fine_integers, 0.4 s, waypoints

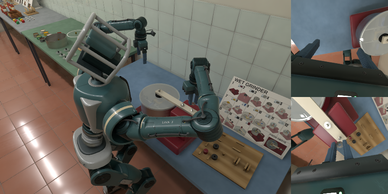R 410 -200 306, 0 1 -100, 96 -26 0, 19. L 364 248 355, -1 1 -100, -18 -98 0, 110. Base. Camera -117 -727 952, 34 68 -65, 88 -48 -4
41008,-19974,30618,-24897,-19027,-111,1941,36357,24808,35486,-31232,2843,151,10983,0,0,0

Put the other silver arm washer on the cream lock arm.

41073,-19882,28033,-24932,-19052,9,39,36390,24792,35511,-31231,2841,152,10983,1,5,1
